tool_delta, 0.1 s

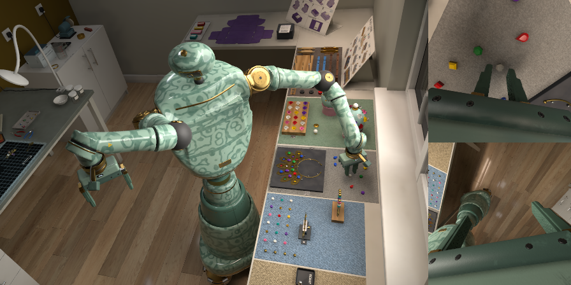R -452 812 694, 0 100 0, -90 0 -44, 110. L 423 1363 1141, 0 100 0, -97 0 -23, 27. Base. Camera 1397, -11 68 72, 99 16 0

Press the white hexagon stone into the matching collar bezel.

R500500500 L499501500501500500500 B500500500
